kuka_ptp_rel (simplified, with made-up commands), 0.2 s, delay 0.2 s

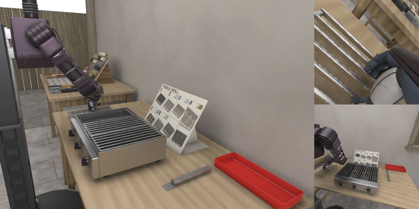R joints 35 -2 -77 65 56 -47 -36, 349 198 20, -1 -1 -100, -4 100 -1, 47, tips 12 12 105, 18 71 105, 3 71 105, -10 71 102, -23 67 92. Torso joints 815. Base. Camera 3 -1243 537, 49 81 -31, 86 -51 3

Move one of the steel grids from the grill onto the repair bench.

PTP_REL {A1 0.13, A2 -0.95, A3 -1.37, A4 -3.35, A5 2.56, A6 2.17, A7 -2.40}
GRIP(31.8)
